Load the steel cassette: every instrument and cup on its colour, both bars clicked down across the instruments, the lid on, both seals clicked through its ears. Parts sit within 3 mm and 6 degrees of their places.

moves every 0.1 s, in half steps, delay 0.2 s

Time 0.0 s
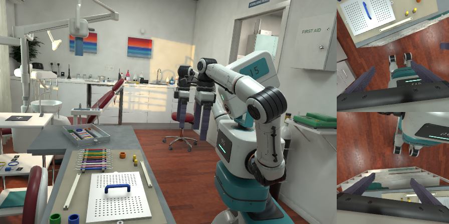C513 R523578538500600500505500400128e562529600 L538569470500600500495500600128e571524406

hold
R500496500 L500496500
R500488500e500488500 L500488500e500488500
R500476500e500474500 L500476500e500474500
R500464500e500462500 L500464500e500462500
R500454500e500458500 L500454500e499458502
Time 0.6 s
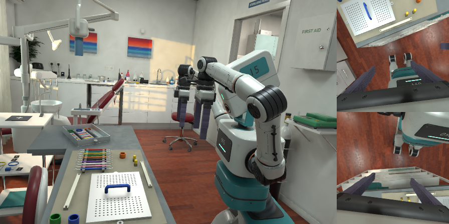C513 R523575538500600500505500400128e562527600 L538566470500600500495500600128e571521406

R500448500e499456497 L500448500e501456503
R500452500e499458497 L502450501e501458503
R500460500e500460500 L500460500e500460500
R500462500e500460500 L500462500e500460500
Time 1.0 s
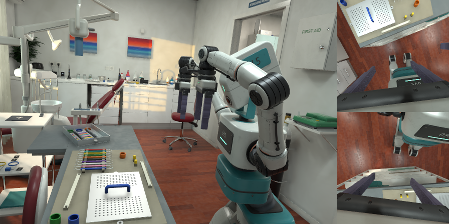C513 R523564538500600500505500400128e562517599 L538555470500600500495500600128e571512407

R500460500e500460500 L500460500e500460500
R500458500e500460500 L500458500e500460500
R500462500e500460500 L500462500e500460500
R500462500e500460500 L500462500e500460500
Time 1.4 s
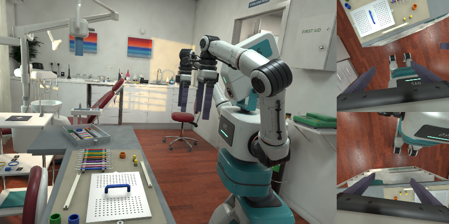C513 R524556538500600500505500400128e562509599 L538546470500600500495500600128e571503407

R500460500e500460500 L500462500e500460500
R500458500e500460500 L500460500e500460500
R500462500e500460500 L500462500e498460499
R500462500e500460500 L500460500e498460499
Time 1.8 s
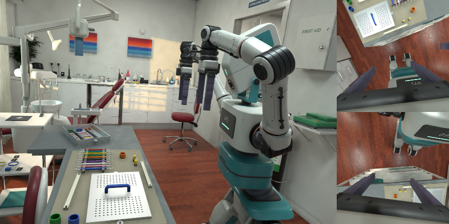C513 R523547538500600500505500400128e562500599 L538538470500600500495500600128e571494407

R500460500e500460500 L500460500e500460500
R500462500e500460500 L500464500e500460500
R500472500e501462503 L500472500e499460497
R500484500e500474504 L500482500e499474497
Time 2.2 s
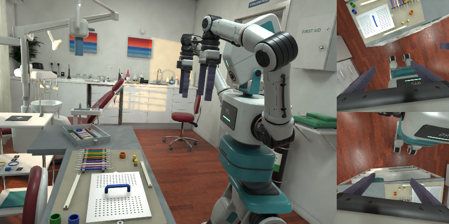C513 R524538538500600500505500400128e562491599 L538529470500600500495500600128e571485407

hold
hold
hold
hold
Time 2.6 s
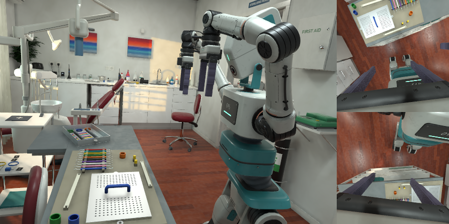C513 R523536538500600500505500400128e562488600 L538527470500600500495500600128e570482406

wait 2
R497502501498504499500
R493506503497510498500e492512509
R492510505495516497500e485520517
R490514505493522496500e482526522
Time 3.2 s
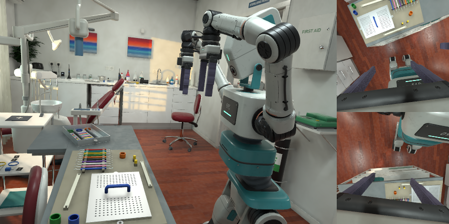C513 R523537538501600499502499400128e561489601 L538527470500600500495500600128e570482406

R486518508491528495500e480532525
R482520510488534493500e480540530
R480524514486540492500e479548534
R478530517487548490500e480554537
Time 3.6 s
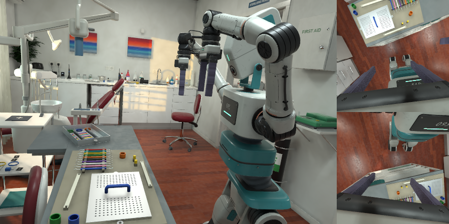C513 R521540540503600493484494401128e557496606 L538527470500600500495500600128e570482406

R478534521487554487500e480562540
R475536525486560484500e486568543
R475542534487566483500e493572542
R474546538488572481500e502574543
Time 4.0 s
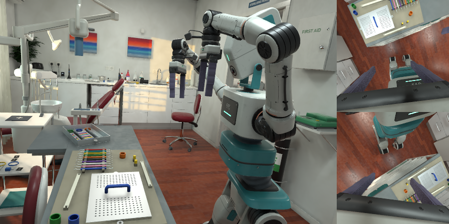C513 R516547544507598481448487415128e553509614 L538527470500600500495500600128e571482406

R475550545490578478500e511578544
R477554554491582473500e519578542 L500500500
R481558561493586473500e532572540
R484560568496590472500e540570538
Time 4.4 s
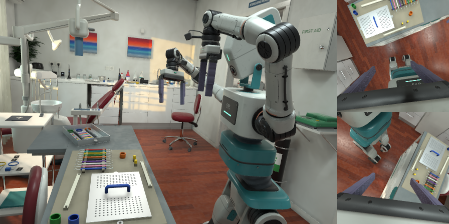C513 R510557553508594468410493458128e555526624 L538527470500600500495500600128e570482406

R489562575497594470500e551560536
R496564584501596468500e559554534
R504562589503594469500e565544528
R513560594507594469500e567532525
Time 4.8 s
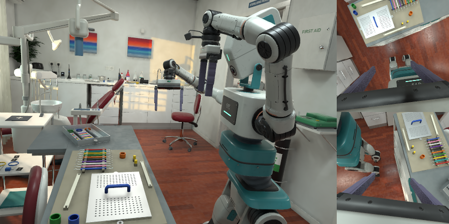C513 R507571568503592461404514526128e566539632 L538527470500600500495500600128e570482406

R520554597509594470500e567522520
R527548598511592471500
R532542597514588473500
R538536596515584476500e562498505
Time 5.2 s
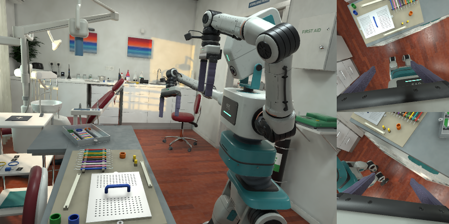C513 R511585592497594466458530586128e581545636 L538527470500600500495500600128e570482406

R540528592517578480500e562486503 Le499496497
R541520586518572483500e555478498
R541514579519566484500e547476496
R538506572519560488500e543476496
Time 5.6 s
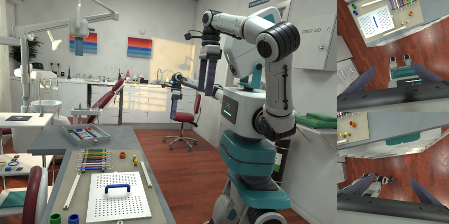C513 R519591610496597478512523597128e595542637 L538527470500600500495500600128e570482406

R534502563518552490500e534476495
R530498554516544493500e526480495
R527496544513536494500e522480495
R521496534510526495500e519482495
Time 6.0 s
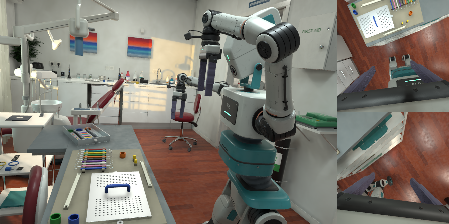C513 R528592626498600494557506582128e603537636 L538527470500600500495500600128e570482406

R514496523508518498500
R508496514505510499500
hold
hold
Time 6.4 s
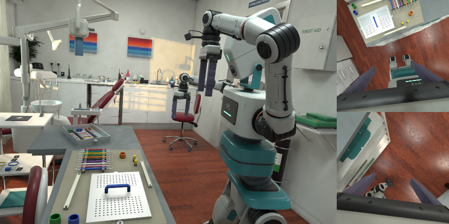C513 R531591632500600500569500572128e605535635 L538527470500600500495500600128e570482406

R498502499500500500500
hold
R501500498
B500500494
B500500481
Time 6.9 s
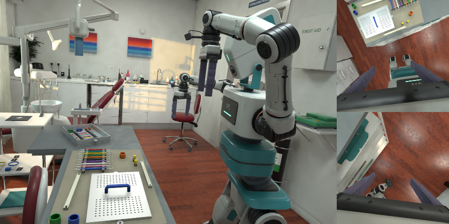C513 R531591632500600500569500572128e605535635 L538527470500600500495500600128e570482406

B500500467
R501500503 B500500454
R503500502 B500500443
L499500502 B500500435
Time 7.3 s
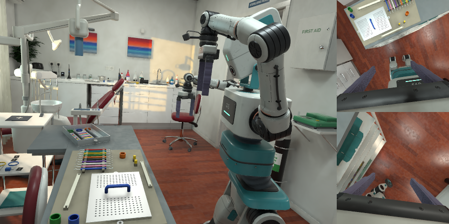C513 R543591638500600500575500566128e618535635 L536527477500600500504500600128e562482410

B500500430
B500500427
B500500427
R502500501 B500500431
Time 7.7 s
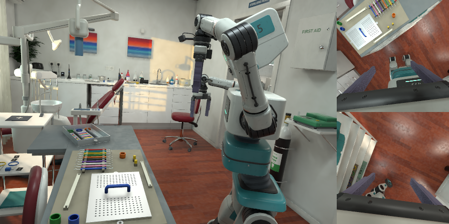C513 R574591649500600500587500549128e646534630 L532527493500600500525500597128e544482422

B500500437
R500500500 B500500446
R498500499 B500500457
B500500470
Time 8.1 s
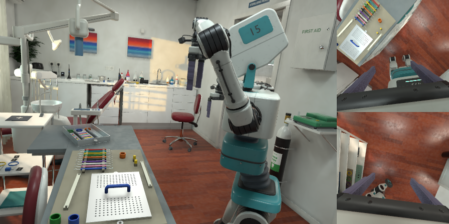C513 R604591653500600500595500531128e670534620 L532527507500600500543500590128e530482436

R497500501 B500500484
R496500500 L499500497 B503500495
B513500500
B527500501
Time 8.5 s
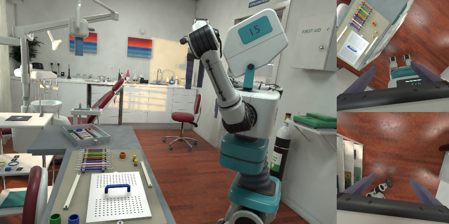C513 R611591653500600500597500525128e677535616 L533527512500600500548500588128e526482440

B541500500
B551500500
B558500500
B560500500
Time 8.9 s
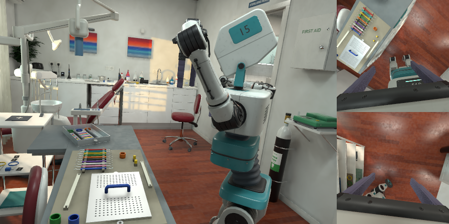C513 R597591660500600500597500525128e662535624 L519527519500600500548500588128e513482448

B559500499
B555500500
B547500500
B536500500
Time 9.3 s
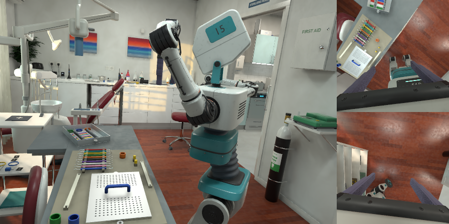C513 R575591673500600500597500525128e640535637 L496527532500600500548500588128e490482460

B523500500
hold
B500500503
B498500509
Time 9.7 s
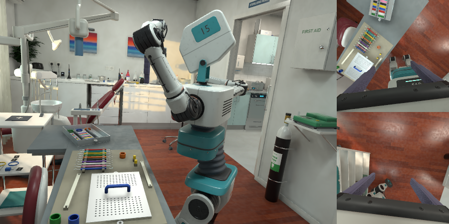C513 R564591678500600500597500525128e630535642 L486527537500600500548500588128e480482466

B500500517
B501500524
R497500501 B501500531
L501500498 B501500537
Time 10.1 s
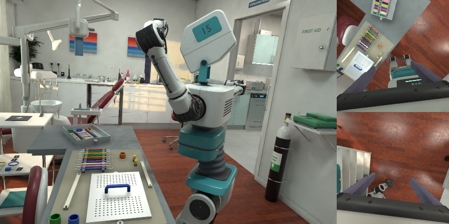C513 R556591678500600500595500531128e625535645 L486527533500600500543500590128e483482462

B500500543
B500500549
R498500499 B500500555
B500500560
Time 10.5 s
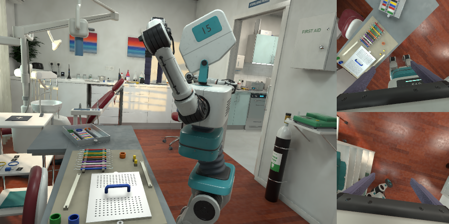C513 R538591676500600500591500542128e609535652 L486527524500600500532500595128e492482452

B500500564
B500500568
L501500498 B500500573
R498500499 B500500576
